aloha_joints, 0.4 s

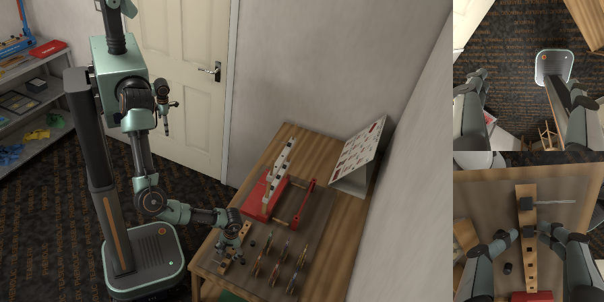R joints -13 42 77 45 -68 -141, 324 -516 54, 0 1 -100, -67 74 1, 34, tips 0 -26 145, 12 25 147, -12 25 147. L joints -32 4 135 1 -103 89, 242 255 185, 0 4 -100, -5 -100 -4, 126, tips 0 75 145, 12 -74 147, -12 -74 147. Torso joints 916. Base. Camera -23 -1237 1329, 29 69 -66, 94 -35 5
[-0.552, 0.066, 2.351, 0.013, -1.799, 1.560, 1.00, 0.000, 0.075, 0.145, 0.012, -0.074, 0.147, -0.012, -0.074, 0.147, -0.224, 0.731, 1.352, 0.788, -1.191, -2.468, 0.27, 0.000, -0.026, 0.145, 0.012, 0.025, 0.147, -0.012, 0.025, 0.147, 0.916, 0.000, 0.000, 0.000]

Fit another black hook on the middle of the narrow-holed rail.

[-0.552, 0.066, 2.351, 0.013, -1.799, 1.560, 1.00, 0.000, 0.075, 0.145, 0.012, -0.074, 0.147, -0.012, -0.074, 0.147, -0.224, 0.731, 1.352, 0.788, -1.190, -2.468, 0.15, 0.000, -0.018, 0.145, 0.012, 0.015, 0.147, -0.012, 0.017, 0.147, 0.916, 0.000, 0.000, 0.000]
